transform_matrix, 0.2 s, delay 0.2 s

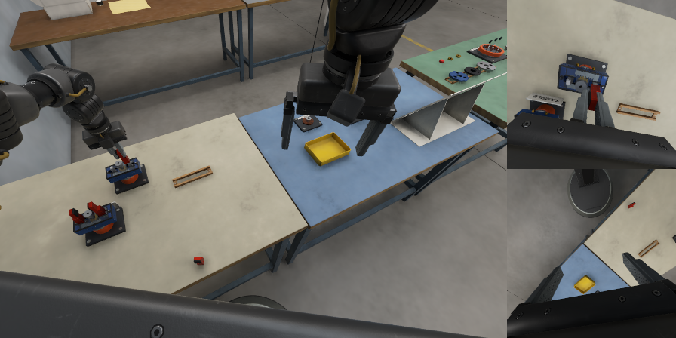R 379 -74 493, 0 0 -100, 0 100 0, 110. L 575 545 149, 0 0 -100, 54 -84 0, 13. Camera 122 9 758, 59 7 -81, 12 -99 0
right matrix: -1.000 0.000 0.000 0.379 0.000 1.000 0.000 -0.074 0.000 0.000 -1.000 0.493; gripper: 0.110
left matrix: 0.841 0.541 0.002 0.575 0.541 -0.841 0.003 0.545 0.003 -0.002 -1.000 0.149; gripper: 0.013

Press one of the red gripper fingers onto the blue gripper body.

right matrix: -1.000 -0.001 -0.001 0.380 -0.001 1.000 0.000 -0.074 0.001 0.000 -1.000 0.493
left matrix: 0.841 0.540 0.001 0.575 0.540 -0.841 0.003 0.545 0.003 -0.002 -1.000 0.137; gripper: 0.000
